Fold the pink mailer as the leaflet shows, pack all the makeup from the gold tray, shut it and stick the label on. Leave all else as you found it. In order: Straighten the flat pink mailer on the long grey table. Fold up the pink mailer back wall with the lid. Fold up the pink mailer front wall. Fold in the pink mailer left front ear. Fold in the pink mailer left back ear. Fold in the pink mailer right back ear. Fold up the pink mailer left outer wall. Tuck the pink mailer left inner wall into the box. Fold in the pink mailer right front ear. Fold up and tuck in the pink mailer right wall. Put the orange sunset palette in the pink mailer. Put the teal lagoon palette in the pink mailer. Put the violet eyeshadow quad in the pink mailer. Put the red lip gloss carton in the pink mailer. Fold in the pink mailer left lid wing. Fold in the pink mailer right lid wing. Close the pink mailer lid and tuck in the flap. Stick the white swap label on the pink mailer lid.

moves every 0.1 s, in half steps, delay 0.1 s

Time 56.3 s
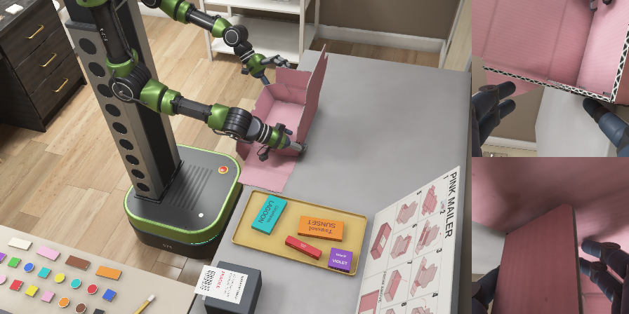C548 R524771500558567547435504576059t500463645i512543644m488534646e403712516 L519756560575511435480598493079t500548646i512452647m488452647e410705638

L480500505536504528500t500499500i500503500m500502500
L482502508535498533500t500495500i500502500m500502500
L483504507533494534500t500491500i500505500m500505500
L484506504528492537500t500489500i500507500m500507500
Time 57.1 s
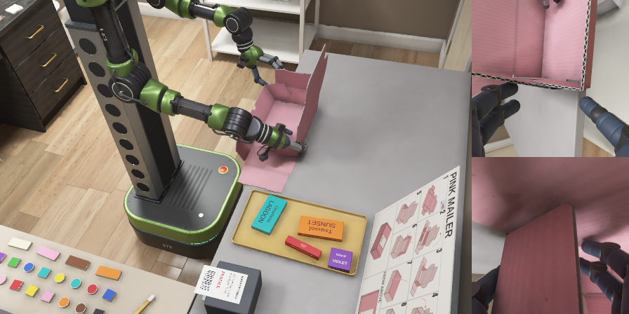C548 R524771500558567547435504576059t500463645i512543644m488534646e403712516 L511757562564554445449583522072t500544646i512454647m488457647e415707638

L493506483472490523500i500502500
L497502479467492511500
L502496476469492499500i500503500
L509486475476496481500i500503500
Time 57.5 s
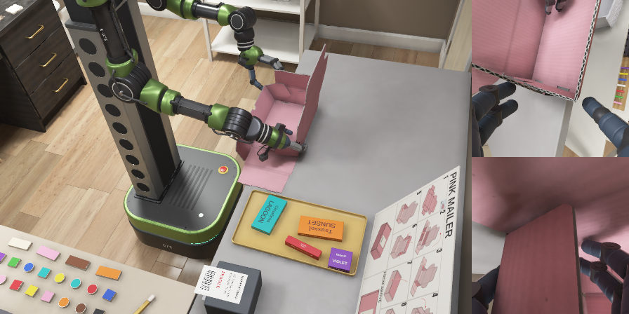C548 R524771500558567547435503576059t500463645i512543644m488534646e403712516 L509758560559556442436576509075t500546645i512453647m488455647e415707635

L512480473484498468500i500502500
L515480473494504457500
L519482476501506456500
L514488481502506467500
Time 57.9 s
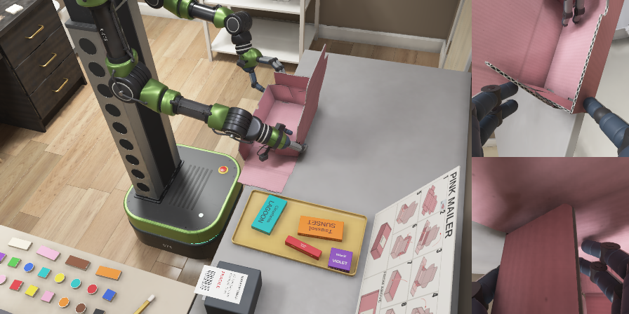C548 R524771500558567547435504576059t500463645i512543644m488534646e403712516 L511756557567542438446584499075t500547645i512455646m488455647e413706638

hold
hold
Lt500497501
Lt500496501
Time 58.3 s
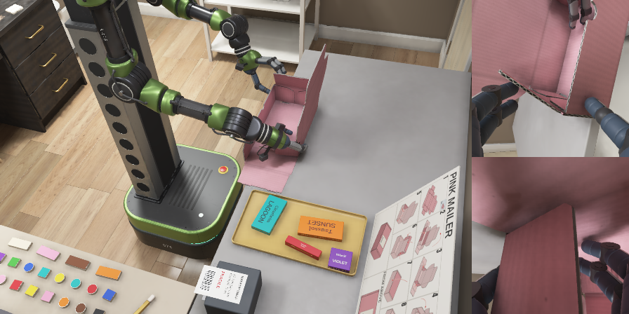C548 R524771500558567547435504576059t500463645i512543644m488534646e403712516 L512754555570533437458591501077t500549645i512456646m488455647e413705641

Lt500495501i500500501
hold
Lt500494500i500499500
L506500490507504496500t500497500i500501500m500501500
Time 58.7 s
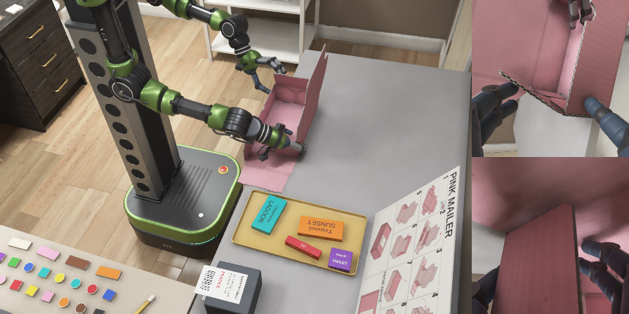C548 R524771500558567547435504576059t500463645i512543644m488534646e403712516 L512754555570533437459591501077t500549646i512455647m488455647e413705641

L505502484520512491500t500494500i500504500m500504500
L504502479531518485500t500492500i500507500m500507500
L502506476539524483500t500494500i500505500m500505500
L502508476541526484500t500493500i500505500m500504500
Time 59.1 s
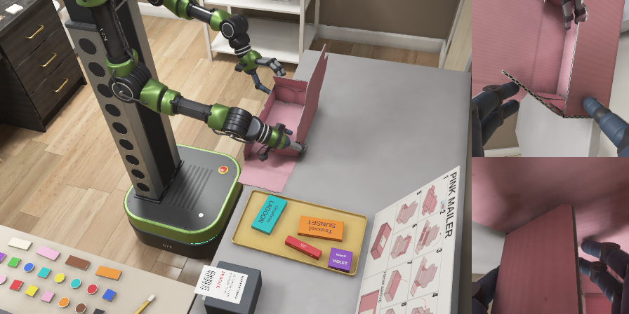C548 R524771500558567547435504576059t500463645i512543644m488534646e403712516 L512754554568536436462592510073t500547645i512457647m488458646e414706641

L502512476543526487500i500505500m500503500
L503514477545524491500t500497500i500504500m500501500
L504516479546524492500i500502499
L506518478546522497500t500501500m500499500
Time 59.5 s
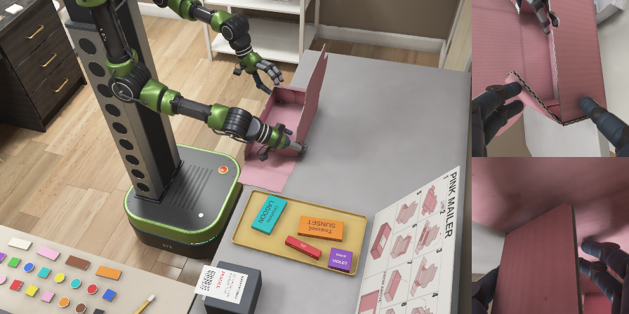C548 R524771500558567547435504576059t500463645i512543644m488534646e403712516 L510756551562546436471589536065t500542645i512459647m488462647e420707640

L507522480547520499500
L509524483549518502500t500502500m500498500
L509524491550514504500i500500501
L507522501550512504500i500499500
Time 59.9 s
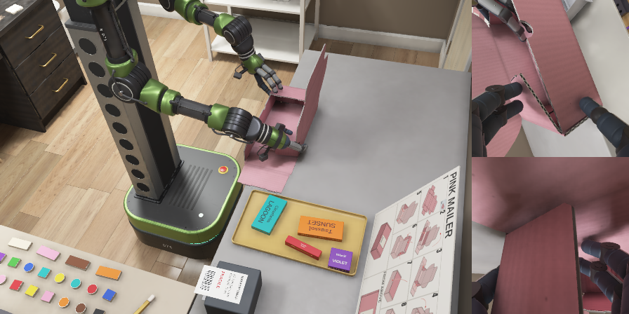C548 R524771500558567547435504576059t500463645i512543644m488534646e403712516 L510759549555561443477577560066t500543645i512460646m488461647e428710635

L509522511548510503500t500502500i500498500m500497500
L511518515542516502500t500501500i500498500m500497500
L515516515533526498500i500499500m500497500
L518514508524538493500t500499501i500503501m500499500
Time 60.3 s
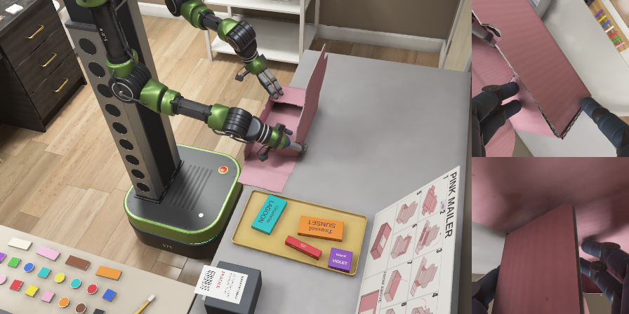C548 R524771500558567547435503576059t500463645i512543644m488534646e403712516 L511762550550575457480559579071t500545645i512455646m488458647e434711628

L519514501517544490500
L520512491515544487500t500494500m500505500
L520510487519540485500t500494499i500505500
L522510483523534480500t500494499i500505500
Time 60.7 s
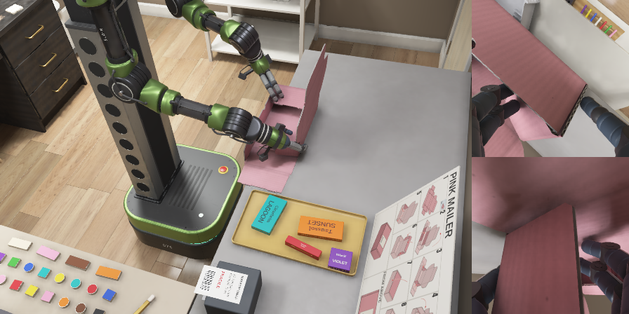C548 R524771500558567547435503576059t500463645i512543644m488534646e403712516 L514764551544578454504549587068t500542646i512455647m488459647e435711627

L524510482526524476500t500494500i500506500m500505500
L529508482525514475500t500494500i500506500m500505500
L531508482525500470500i500506500
L533506481522492469500t500495500i500506500m500504500
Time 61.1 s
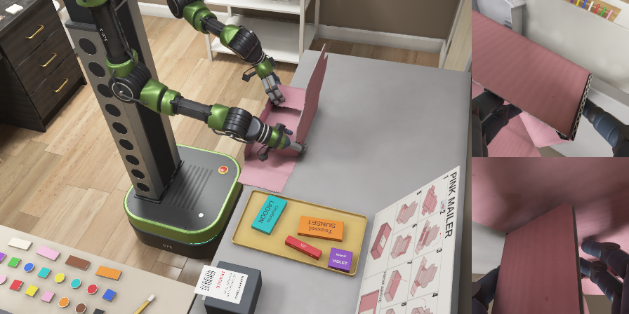C548 R524771500558567547435504576059t500463645i512543644m488534646e403712516 L517765549548578459521535591058t500537645i512459646m488465647e437712625

L535506480523488467500t500495500i500507500m500504500
L532504484525492475500t500494499m500505499
L527504487530500483500t500493499i500507500m500505499
L520506491536508494500t500491498i500507499m500505499
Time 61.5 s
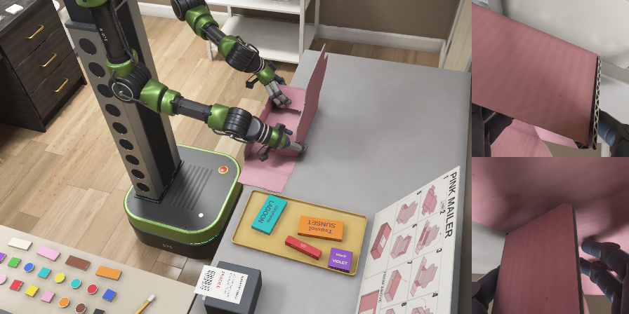C548 R524771500558567547435503576059t500463645i512543644m488534646e403712516 L522766547562573471521519596050t500533645i512463646m488469646e441712619

L517506493538512499500t500491498i500508499m500505499
L515506494540514503500t500491498i500508499m500506499
L516506496540514503500t500490498i500508499m500506499
L516506496540512503500t500490498i500508499m500505499
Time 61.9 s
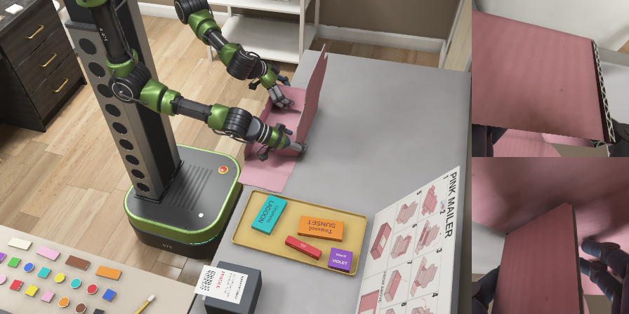C548 R524771500558567547435504576059t500463645i512543644m488534646e403712516 L524766547561577482527502596041t500529644i512468646m488474645e444712614

L516506496542510502500t500489498i500509499m500505499
L515506494542508502500t500489498i500509499m500505499
L515506494544508501500t500489498i500509499m500506500
L513504495537506500500t500488497i500509498m500506499
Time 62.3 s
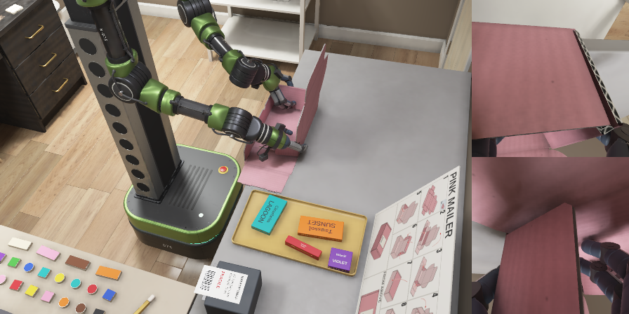C548 R524771500558567547435504576059t500463645i512543644m488534646e403712516 L526767548560580498532478592029t500523643i512474645m488481644e448711606

L511502499t500488497i500509498m500506499
L509498500510504501500t500487497i500510498m500506499
L508496502499502503500t500487496i500510498m500506499
L506496503488502502500t500487496i500510498m500506499
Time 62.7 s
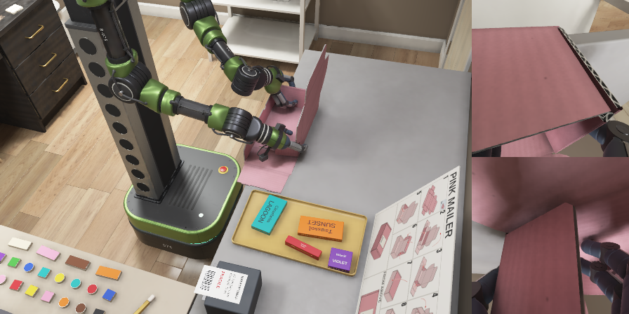C548 R524771499558567547435504576058t500463645i512543644m488534646e403712516 L527768549560580507534466588019t500518643i512479645m488486643e449710603

L505494502478504501500t500486495i500509498m500507498
L503494501469504499500t500486495i500508498m500508498
L500494500467504498500t500487495i500508498m500509497
L499494498464504497500t500486495i500507499m500510497
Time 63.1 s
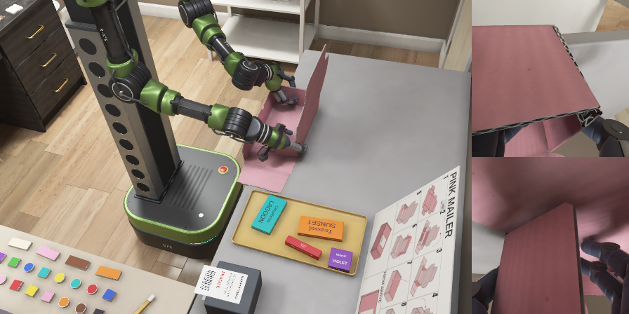C548 R524771500558567547435504576058t500463645i512543644m488534646e403712516 L528767550560580497536476590006t500512642i512487644m488491643e446711610

L497494499464502497500t500485494i500507498m500511495
L497494499469502497500i500507498m500513495
L498494497t500483492i500509497m500515493
Lt500482492m500516493
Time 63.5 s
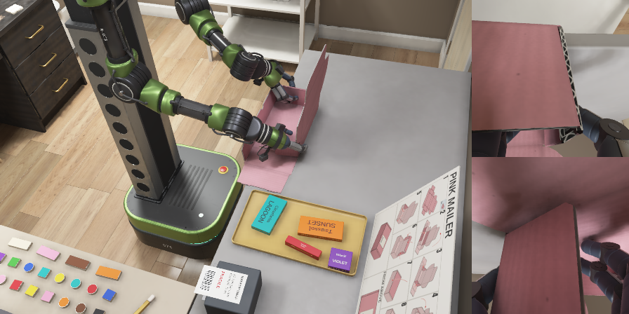C548 R524771499558567547435503576058t500463645i512543644m488534646e403712516 L527767550561577482537492593004t500511643i512489644m488490644e443712616

Lt500481491i500509497m500517492
Lt500480490i500509496m500518491
Lt500479489i500511496m500519490
R495530503 Lm500520490
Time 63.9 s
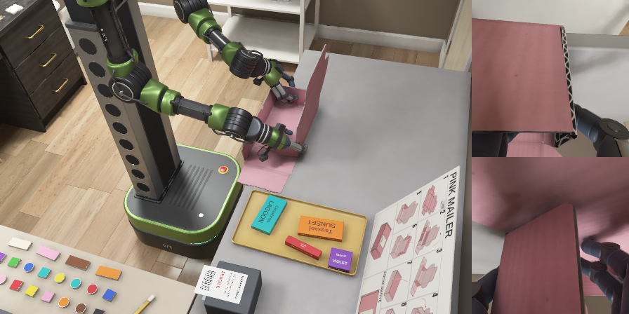C548 R524771499558567547435503576058t500463645i512543644m488534646e403712516 L527767550561577480537494593004t500511643i512490644m488491645e442712617

R495514503t500499500i500494502m500502500 Lt500482491i500508497m500517491
R496496500492502498500t500497500i500496502m500505500 Lt500485493i500505498m500514493
R498486492498510501500t500495500i500498502m500506500 Lt500488495i500503499m500512494
R501480481509520504500 Lt500490497i500501500m500511495
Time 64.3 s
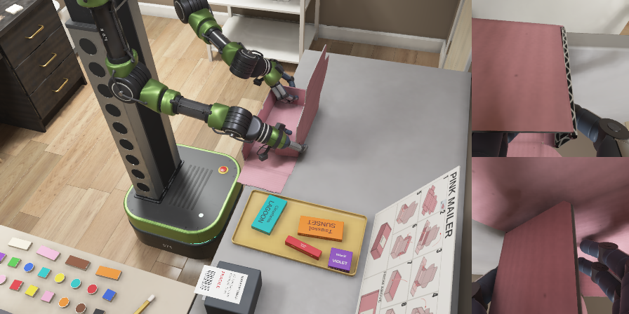C548 R524770499557568546435504576061t500461645i512541645m488537646e402712516 L528767550561577480537494593004t500511643i512490645m488491645e442712617

R503478469518530508500t500497500m500503500 Lt500491497i500501500m500512494
R503480461524534514500t500499500 Lt500492497i500501500
R500482459528538517500 Li500501500m500511495
R495482459528540517500t500501500m500499500 Lt500493498i500501500
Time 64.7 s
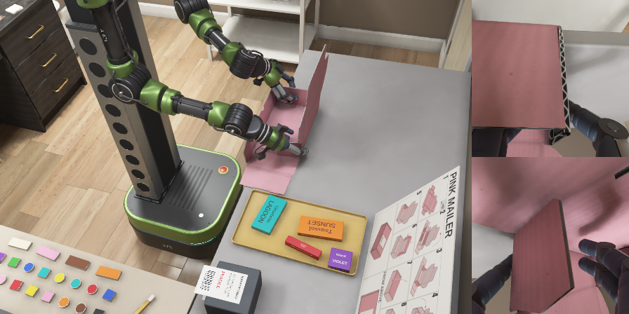C548 R524767494560567544447492585066t500458645i512541646m488540646e402712516 L527766549561577480537494593005t500511644i512488645m488490645e442712617

R485480460528542517500i500499500 Lt500494498i500501500
R472474463527542515500t500503500i500497500m500497500 Lt500498500i500498501m500507497
R453464474530538513500t500504500
R436454483534534511500i500497500m500497500
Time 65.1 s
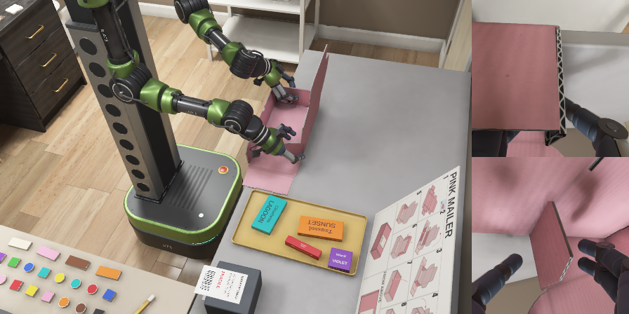C548 R522764488564566540469475592063t500459645i512539646m488539646e403712516 L528766549561577480537495593006t500512644i512487646m488490645e442712617

R426438503538524511500 Lt500498500i500503499m500505498
R427426521542514509500t500505500i500495500m500495500 Lt500499500i500502499m500504499
R449416545541504507500i500495500 Lt500498500
R475416567541496507500t500505500i500495500m500495500 Lt500497499i500502499m500505498
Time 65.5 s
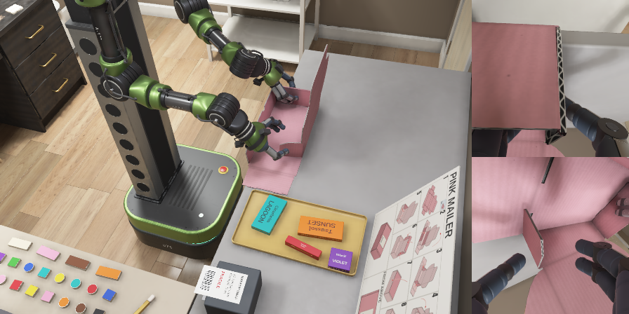C548 R511754488566561545483454587055t500463645i512536646m488535646e396712519 L527766549561577480537495593007t500512645i512488646m488490646e442712617

R504424585538490506500t500505500i500495500m500495500 Lt500496499m500507497
R525440598535488505500t500501500i500499500m500499500 Lt500495498i500503499m500508497
R545462608531488506500t500505500i500496500m500496500
R557482615526488506500i500495500m500495500
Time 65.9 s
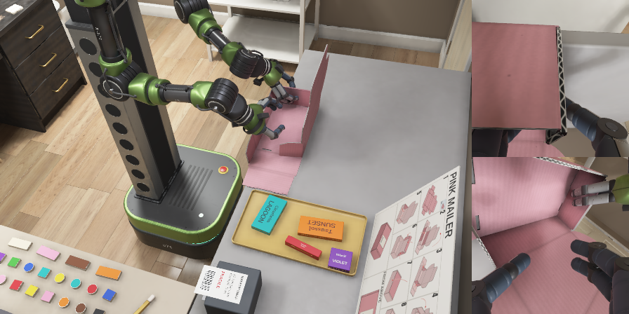C548 R513742504562551560482435574046t500468645i512532646m488531646e397712519 L528766549561577480537495593006t500512645i512488646m488490646e442712617

R565494620525490507500
R569500622522490506500t500504500i500495500m500495500
R570504624520490507500t500504500i500495500m500495500
R570506624519492505500t500504500i500495500
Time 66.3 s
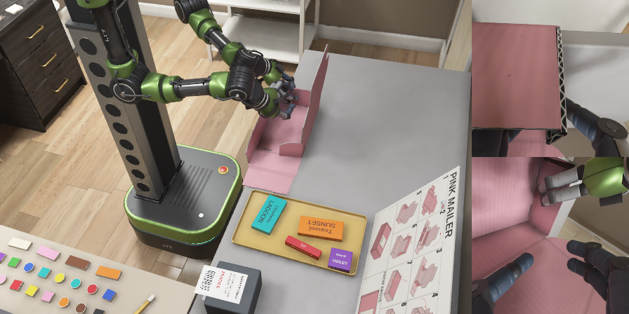C548 R524741523556545569480426564035t500473645i512526646m488525646e405712516 L527766549561577480537495593005t500512645i512488646m488490646e442712617

R572512625515492506500t500501500i500499500m500499500
R569518619511494503500t500503500i500498500m500498500
R556530595i500498500m500498500
R539538565505498502500
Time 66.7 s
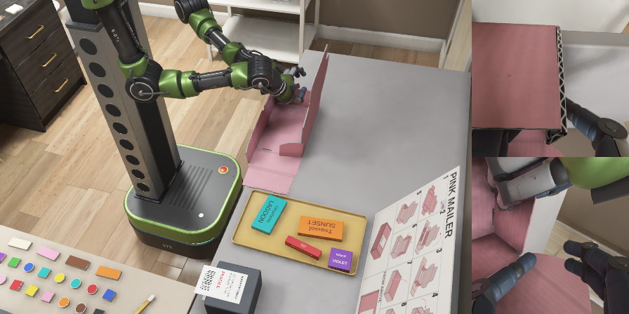C548 R534743540553542574480421558030t500476645i512523646m488523646e414711515 L528766549561577480537495593005t500512645i512488646m488490646e442712617

R520532535t500506499i500494499m500495499
Rt500501500i500499500m500499500
Rt500505499i500496499m500496499
Rt500498501i500502501m500501501 Li500501500
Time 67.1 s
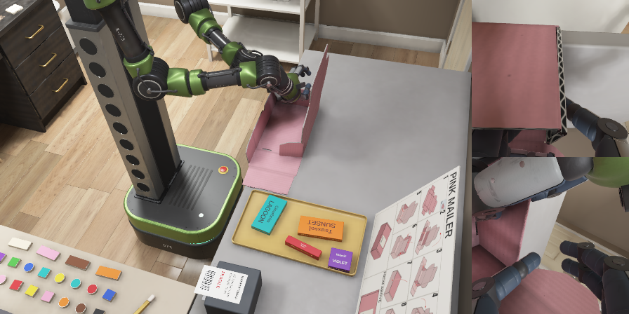C548 R538748547552540575480420557022t500480645i512519646m488519646e419710516 L527766549561577480537495593005t500512645i512488646m488490646e442712617

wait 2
Ri500501500m500501500
hold
L497498502
L496496505
R497498502
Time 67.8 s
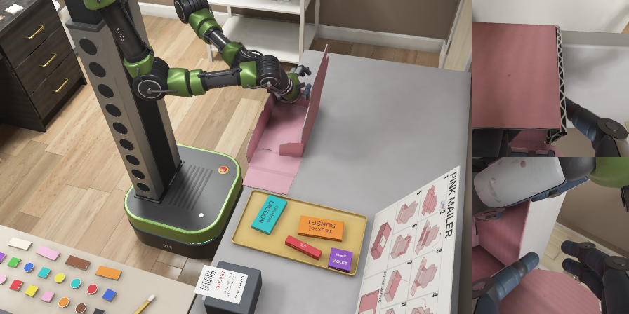C548 R538748547552541575480420557026t500478646i512521647m488521647e419710516 L527766549561577480537495593006t500512645i512488646m488490646e442712617

hold
L497498502
hold
hold
R500502500500494500500
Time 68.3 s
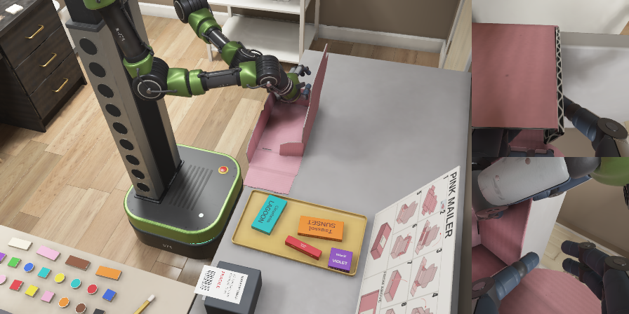C548 R537748547552541575480420557026t500478646i512521647m488521647e419710516 L527766550561577480537495593006t500512645i512488646m488490646e442712618

R500506500500490500500
R502516499500490500500
R498526501
R494536501
